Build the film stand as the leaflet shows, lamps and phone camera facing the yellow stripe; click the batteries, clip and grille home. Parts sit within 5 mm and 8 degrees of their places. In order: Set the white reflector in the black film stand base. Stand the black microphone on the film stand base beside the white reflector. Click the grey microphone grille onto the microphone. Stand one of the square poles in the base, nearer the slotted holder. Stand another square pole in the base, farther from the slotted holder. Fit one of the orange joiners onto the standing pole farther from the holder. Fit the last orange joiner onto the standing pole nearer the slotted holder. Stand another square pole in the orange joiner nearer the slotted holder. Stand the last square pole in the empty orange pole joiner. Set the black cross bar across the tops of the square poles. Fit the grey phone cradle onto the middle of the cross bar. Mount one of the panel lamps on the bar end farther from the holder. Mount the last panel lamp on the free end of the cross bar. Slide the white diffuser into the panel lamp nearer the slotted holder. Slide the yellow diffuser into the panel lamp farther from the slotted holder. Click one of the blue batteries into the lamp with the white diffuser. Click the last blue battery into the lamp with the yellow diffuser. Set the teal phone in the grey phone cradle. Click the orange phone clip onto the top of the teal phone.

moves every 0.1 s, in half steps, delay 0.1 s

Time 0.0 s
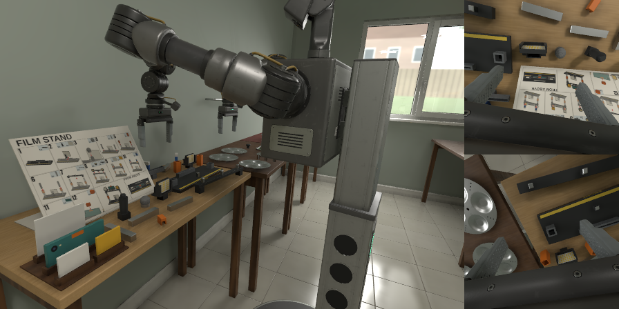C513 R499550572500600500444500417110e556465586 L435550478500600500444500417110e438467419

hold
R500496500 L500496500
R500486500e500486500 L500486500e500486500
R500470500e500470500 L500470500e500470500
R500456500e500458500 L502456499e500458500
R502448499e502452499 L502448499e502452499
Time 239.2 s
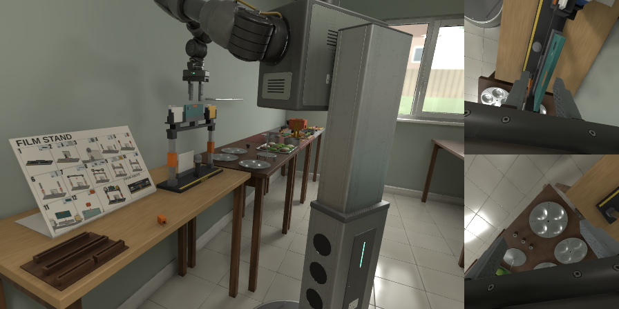C513 R558516593500600499415500447110e616431582 L463509541499600500406499535044e449423483

L545488407499476498500e471472443
L544504400499476498500e464490444
L537516404499476498500e462502448
L523532405499474498500
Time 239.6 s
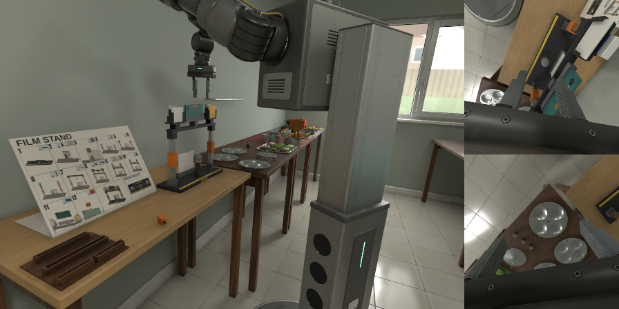C513 R558516592500600500415500447110e616431582 L472509519499600500401499516044e442420471

L508548410499474498500
L493564414499476498500
L483574418500476500500
L477578420500476500500
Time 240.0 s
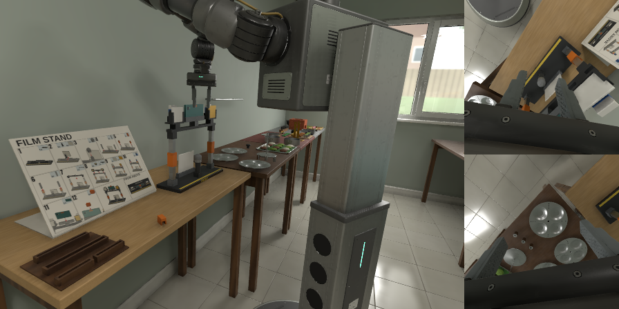C513 R558516592500600500415500447110e616431582 L471521504499600500400499500044e433428463

L477578420499476498500
L479576421499476498500
L479578421500476500500
L477578420500474500500
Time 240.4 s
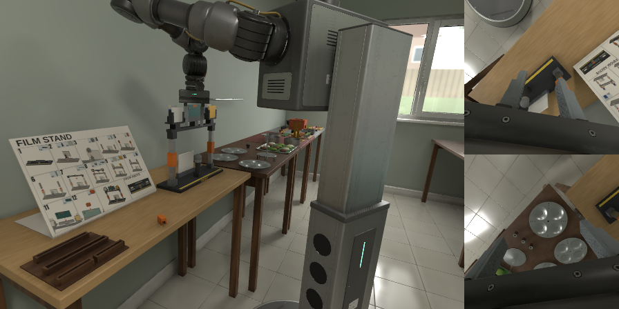C513 R558516592500600500415500447110e616431582 L466539485500600499402500481044e424441453

L477578420500474500500
L477578420500476500500
L477576420500476500500
L477576420500476500500
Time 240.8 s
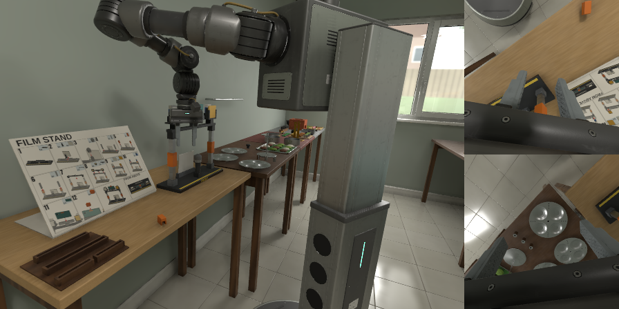C513 R558516592500600500415500447110e616431582 L461555469500600499407500463044e418456439

L477578420501476502500
L477578420501476502500e497578393
L477578420500476500500
L477578420500476500500
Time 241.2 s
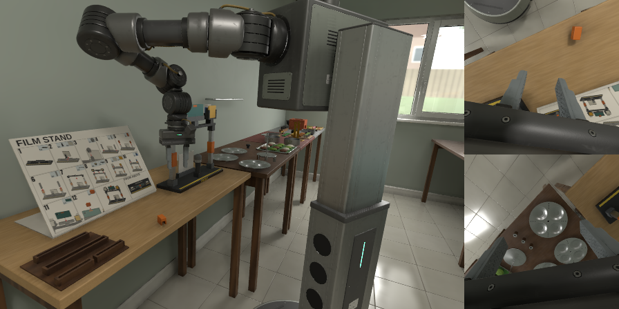C513 R558516592500600500415500447110e616431582 L457569454500600500414500450044e417471418

L477578423500476500500e518544397
L478578427500476500500
L480578433501478502500
L486572449501484502500
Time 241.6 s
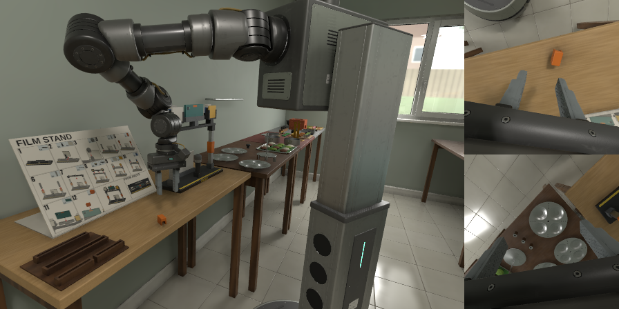C513 R558516592500600500415500447110e616431582 L452588438500600499424499435044e421478401

L490562464500490500500
L495546481
L498528494502498499500
L500514500
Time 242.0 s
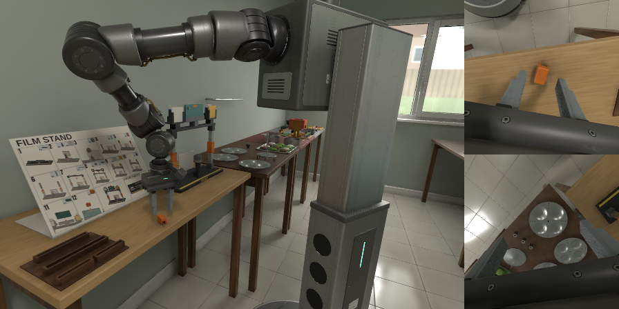C513 R558516593500600500415500447110e616431582 L450597434500600500427500432044e422482399

hold
hold
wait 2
L500504503501504502500
L498512504500508503500
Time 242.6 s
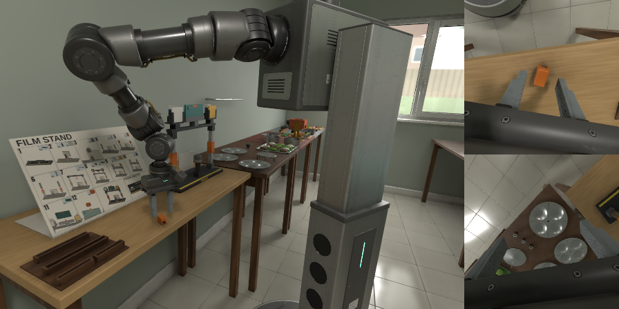C513 R558516592500600500415500447110e616431582 L450597434500600500427500432044e422482399

L497524503498508501500
L497532503500506500500
L500530503
L500520500
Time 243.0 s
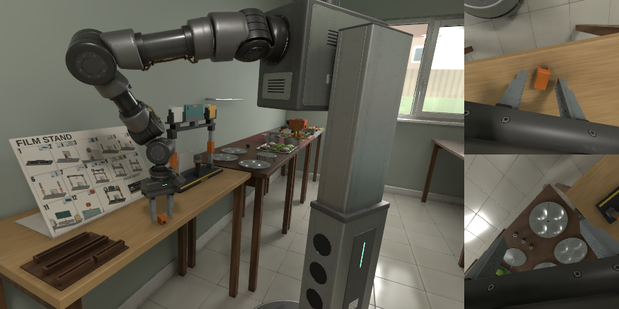C513 R558516592500600500415500447110e616431582 L450602435500600500423499436044e422486402

L500510500
hold
hold
L500500500500500500460
